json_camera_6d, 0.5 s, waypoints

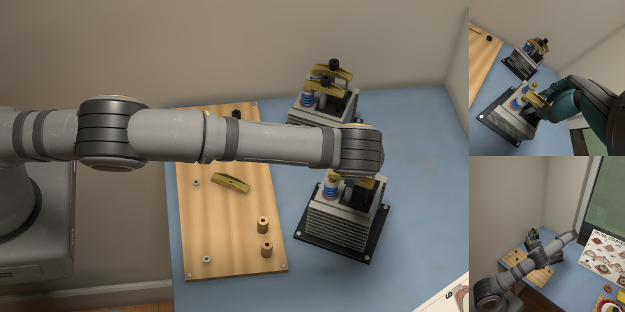R 189 31 1163, -1 62 78, 41 -71 57, 14, tips 13 26 104, 20 52 106, 5 53 105. Base. Camera 1071, 0 -64 -77
{"arm": {"position": [0.189, 0.031, 1.163], "rotation": [-0.912, -0.328, 0.245, 0.409, -0.712, 0.571], "gripper": 0.014, "thumb": [0.013, 0.026, 0.104], "index": [0.020, 0.052, 0.106], "middle": [0.005, 0.053, 0.105]}, "base": [0.000, 0.000, 0.000]}

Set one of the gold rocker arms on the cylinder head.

{"arm": {"position": [0.189, 0.037, 1.172], "rotation": [-0.914, -0.324, 0.243, 0.405, -0.713, 0.572], "gripper": 0.000, "thumb": [0.014, 0.037, 0.101], "index": [0.019, 0.045, 0.103], "middle": [0.005, 0.048, 0.103]}, "base": [0.000, 0.000, 0.001]}
